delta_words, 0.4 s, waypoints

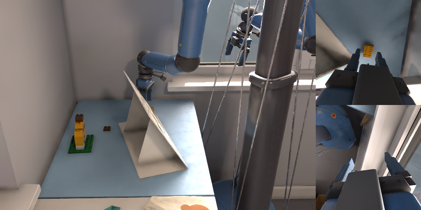R 370 576 1580, -17 97 17, -45 -23 86, 94. L -64 771 1507, 0 100 -1, 37 1 93, 48. Base. Camera 1570, 0 47 88, 100 1 0

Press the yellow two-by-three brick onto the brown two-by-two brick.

R right 0 L right 1 down 3 away 1 tipaway 0 B500500500
